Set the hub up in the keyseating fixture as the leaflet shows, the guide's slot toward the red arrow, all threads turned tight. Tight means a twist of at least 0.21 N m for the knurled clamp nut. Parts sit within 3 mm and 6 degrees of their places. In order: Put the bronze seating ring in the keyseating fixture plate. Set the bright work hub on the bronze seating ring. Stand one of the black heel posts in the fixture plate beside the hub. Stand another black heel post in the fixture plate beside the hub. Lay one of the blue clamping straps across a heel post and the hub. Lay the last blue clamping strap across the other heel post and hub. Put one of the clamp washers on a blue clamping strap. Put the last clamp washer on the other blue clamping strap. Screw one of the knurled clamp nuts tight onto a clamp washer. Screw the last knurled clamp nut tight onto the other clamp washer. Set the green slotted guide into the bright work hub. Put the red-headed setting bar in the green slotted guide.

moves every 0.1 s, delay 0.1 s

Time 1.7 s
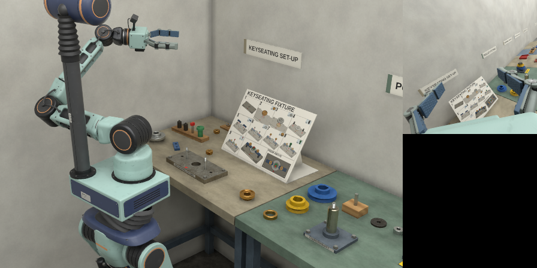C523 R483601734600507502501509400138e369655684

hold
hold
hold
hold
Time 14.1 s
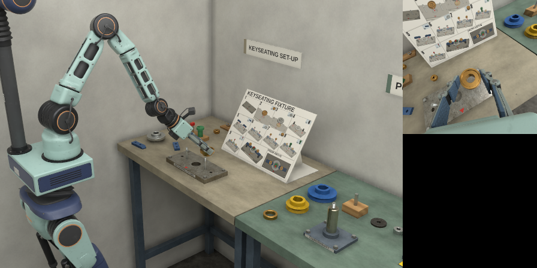C523 R506710727565571528540499408058e417584709

R479522527501486501500
R490529514500490501500
R497529504500493500500
R500524499500496500500
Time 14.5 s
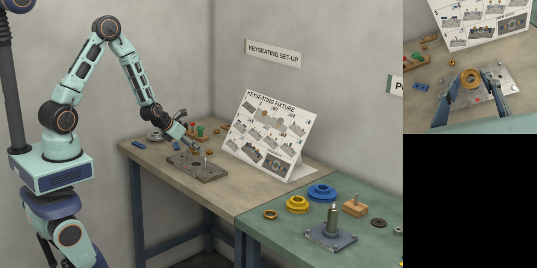C523 R497718739557571541559500419058e420589713

R500518499
R500509500
hold
hold
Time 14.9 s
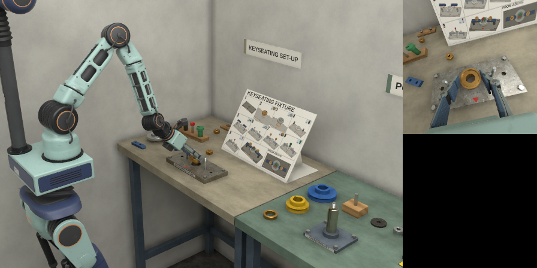C523 R497727739556571543562500421058e426595717

hold
hold
R499501500
R499503500
R500504500
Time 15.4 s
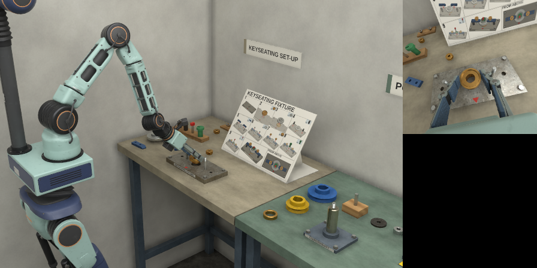C523 R497727739556571543561500421058e426595717

R500504500
R500504499
R500505499
R500505500
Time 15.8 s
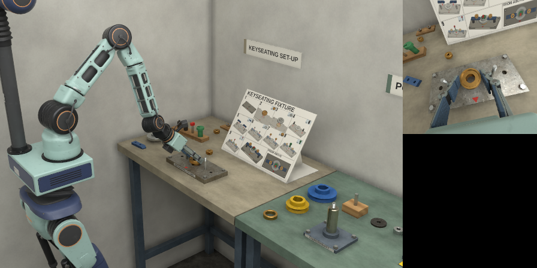C523 R497729739556571543562500421058e427597719

R499505500
R499505500
R500505500
hold
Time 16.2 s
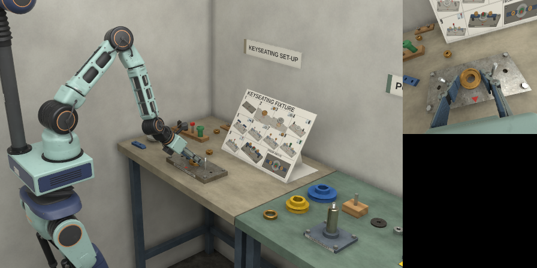C523 R497731739556571543561500421058e429599720

hold
R500500500500500500510
R500500500500500500509
hold
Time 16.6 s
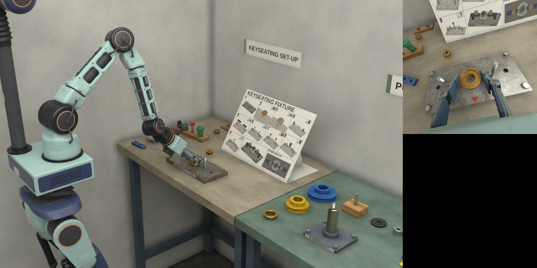C523 R497732739556571543561500421062e429600720

hold
hold
hold
R498490498500499500500
R496478497
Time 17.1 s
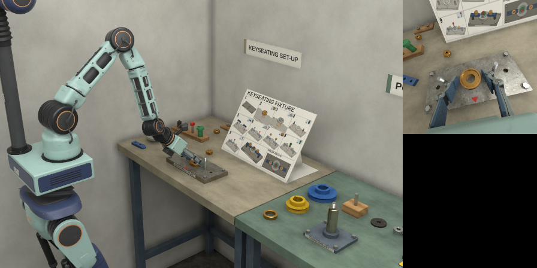C523 R497732739555571543562500421067e429600720

R497465498500499500500e481470476
R498459505500498501503e476466471
R496464522499497501500e474473481
R491476540499496501504
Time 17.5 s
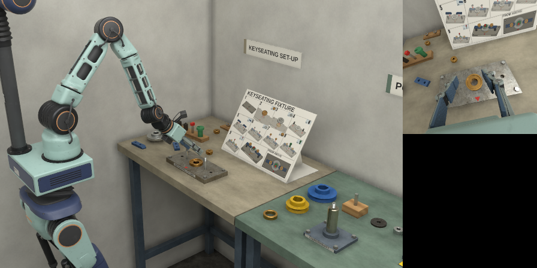C523 R496716740554571544563500423070e421588711

R480490549499496501500
R471498549499496501500
R464502549499495501500
R462503547499495501503
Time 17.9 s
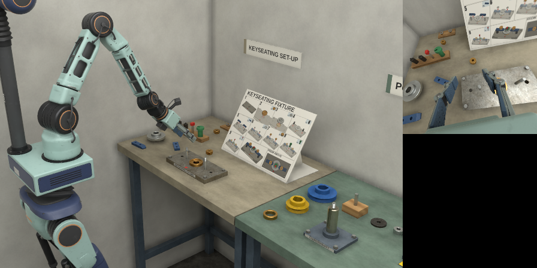C523 R484712763549573547569500428072e408584716

R462504547499494501500
R462504547499494501500e474505522
R463504545499495501500
R463503546499495501503
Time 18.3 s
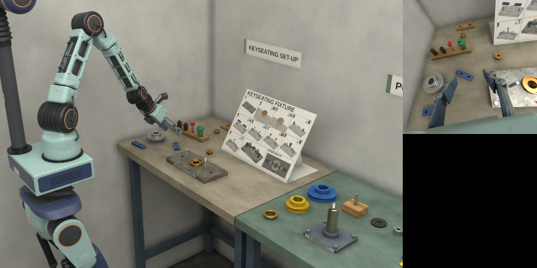C523 R469714781545575549574499433075e400586723

R463503546499495501500
R464504543499496501500
R467505540500497501500
R472507535500497501500
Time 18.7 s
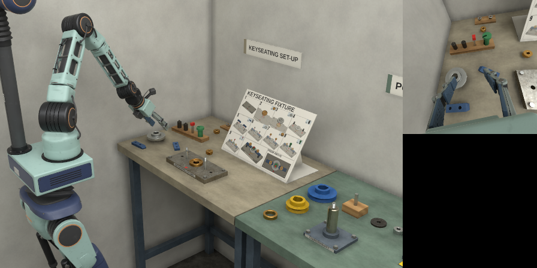C523 R451716803540576551578500438078e386590733

R480512526
R487516517500498500500
R495517510
R501514506
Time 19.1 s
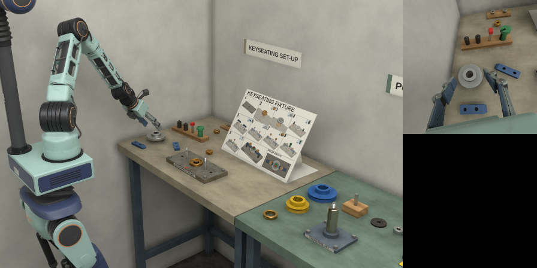C523 R445722812539577551580499440078e382596740

R502508502
hold
hold
hold
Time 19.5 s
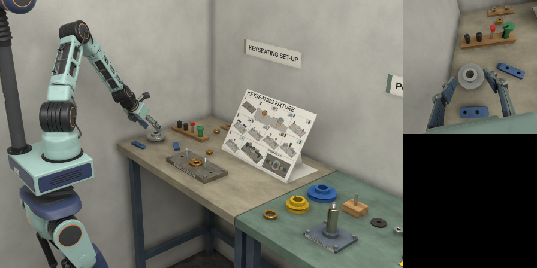C523 R446724812539576551580500440078e383598742

R503505504500500501490
R505510508500500501481
R506513508
R505511507500500500491
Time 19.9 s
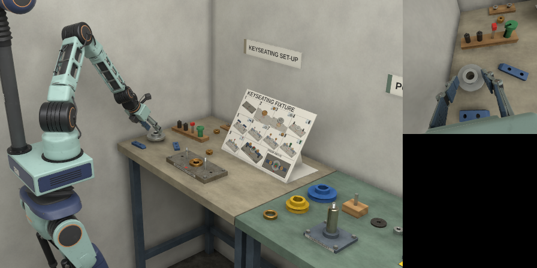C523 R447727814538577551580500440060e385600743

R504509505
R503507504
hold
hold
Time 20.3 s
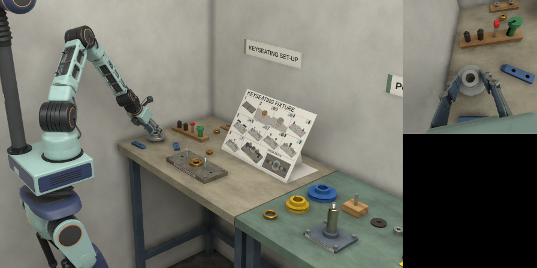C523 R449731816538577551580500440057e387604746

R500499500500500500480
hold
hold
hold
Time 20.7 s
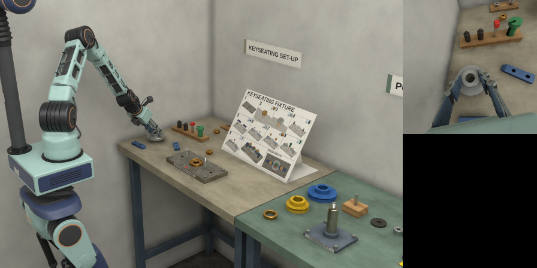C523 R449731816538577551580500440047e387604746

hold
hold
R500489501
R502478499500501500500
R508466491501502500500
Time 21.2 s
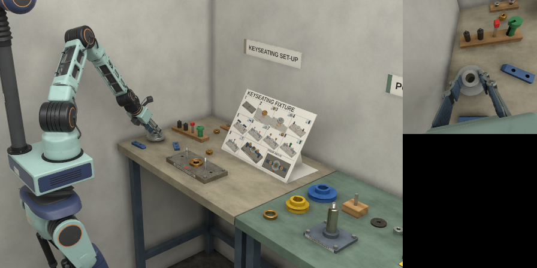C523 R448730816538578551580500440047e387603745

R514463477501504500500
R523469464501506499500
R529478454501507499500e510479475
R532484450500509500500e514482476
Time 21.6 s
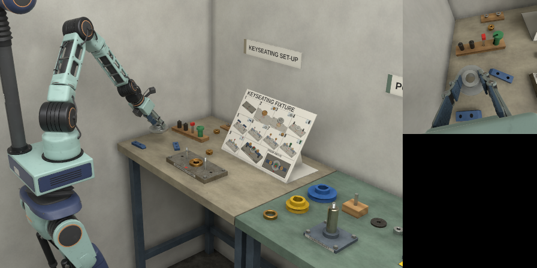C523 R454717807541577549576500436047e388592736

R532485450500510500500e512485478
R531486450500510499500
R531487449500510499500
R531487450500510500500
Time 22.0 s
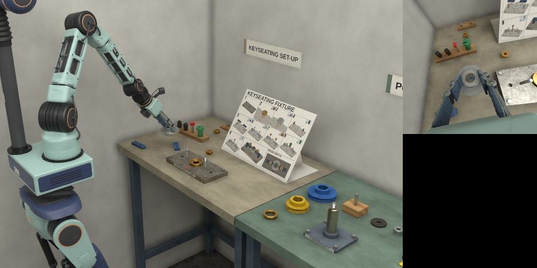C523 R470710783548577542565500424047e394584723

R532486449500510500500
R532486450500510500500
R531487449500510499500
R531489450500509499500
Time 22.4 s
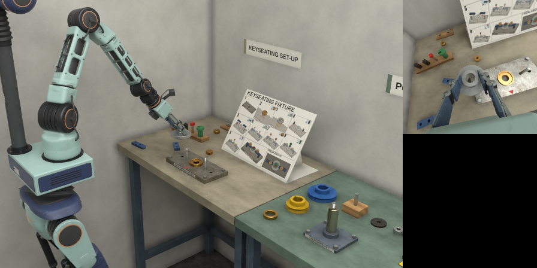C523 R482706763553578535555500416047e399580715

R529495452500508500500
R524509462500507499500e520505495
R517522473500506499500e520514512
R507528487500505499500e516519523
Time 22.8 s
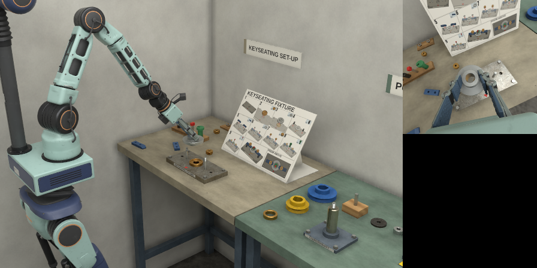C523 R495705743557577529544501410047e407579709

R501527497500503500500e512520525
R499522500499502500500e508517521
R498516501e506513514
R499507500e503507507
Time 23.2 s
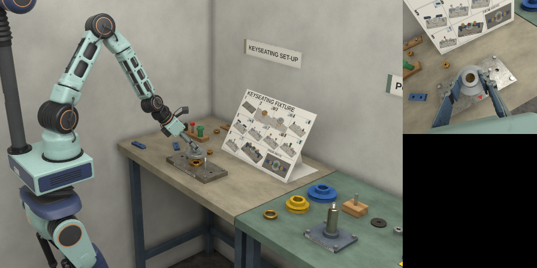C523 R497719740559577525539500408047e413589720

hold
hold
hold
hold
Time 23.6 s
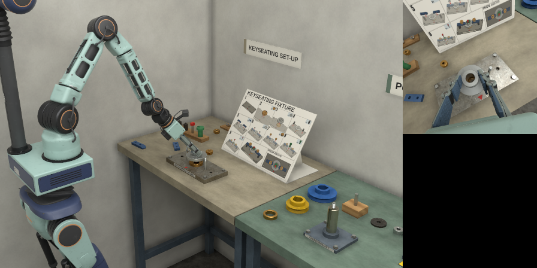C523 R497720740559577525539500408047e414589720

hold
R498497499
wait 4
R499499500
R499501500
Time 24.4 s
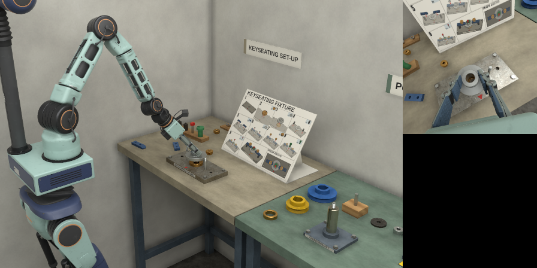C523 R497720740558577525539500408047e414589720

R499502500
R500502500
R500502499
R499502499
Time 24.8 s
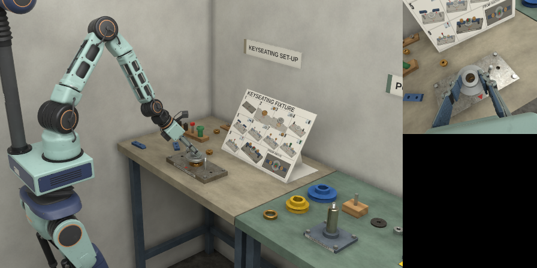C523 R497722740559577525539500408047e415591722

R498502499
R499501500
R500500500
hold
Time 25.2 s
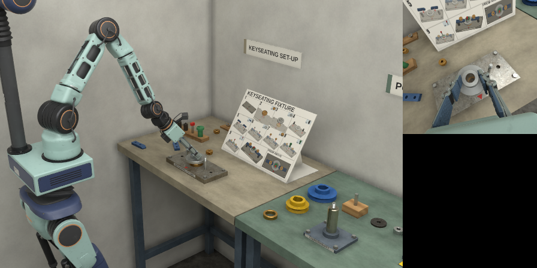C523 R497724740559577525539500408047e415591722

hold
R500500500500500500510
R500500500500500500509
hold
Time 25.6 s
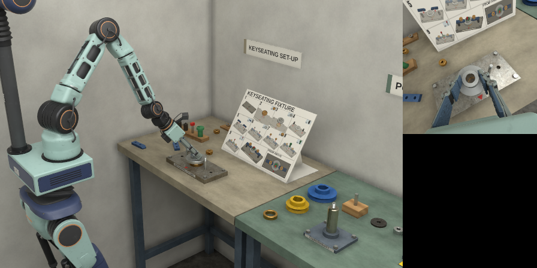C523 R497723740559577525539500408052e415591722

hold
hold
hold
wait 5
R496492505
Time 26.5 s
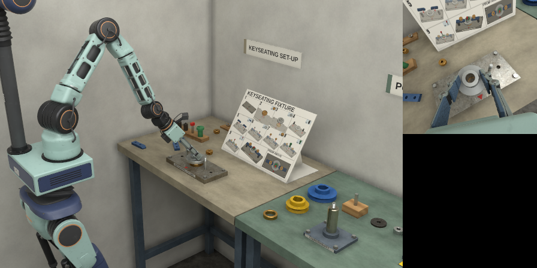C523 R497724740559577525539500408056e415592722

R493483513500499500500
R490478527500497500500
R489477543500494501497
R486481556500492502500
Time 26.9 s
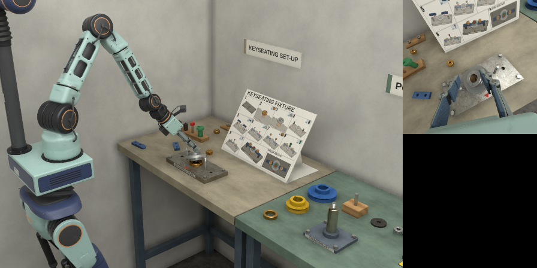C523 R493715750557578527543500410054e407586721

R486486561500491501500
R485490562500490501500
R484494562499489502500
R485497561499488502500
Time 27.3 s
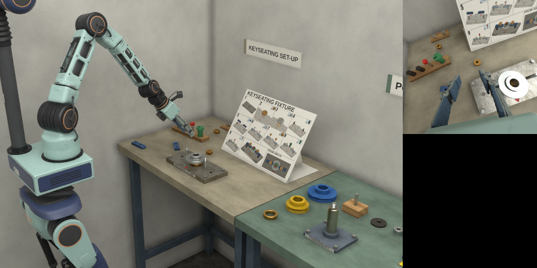C523 R487711774552579533554500416054e404586723

R485499562499488502500
R485499562499488502500
R484499562500489502497
R485501561500489501497e512519515
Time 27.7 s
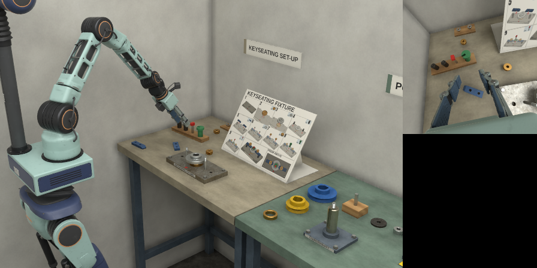C523 R480710804542582540569500428052e410592727

R485504560499490501500e513523517
R485507556499491501500e513525518
R489508548500493501500
R491510540501495501500
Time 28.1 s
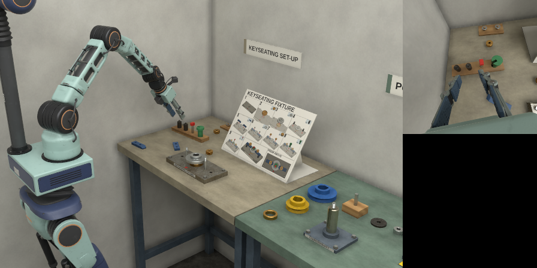C523 R475712826536583543577500437051e414600733

R494511531501497500500
R497512522
R500511514501499500500
R501507506
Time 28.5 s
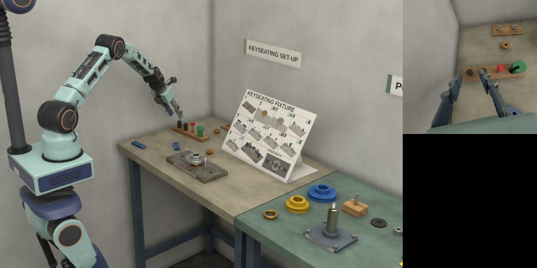C523 R472718839533583545580500440051e417612741

R501502501
hold
hold
R503506502500500500495
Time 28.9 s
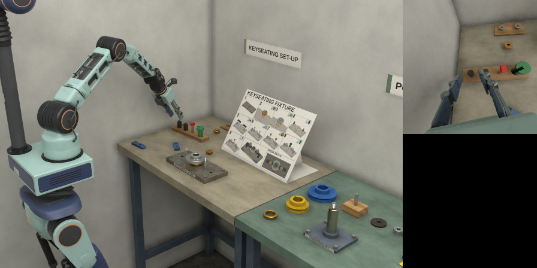C523 R473718840533583545580501440051e417613741

R504511504500500500486
R505515506
R506515507500500500486
R506514506
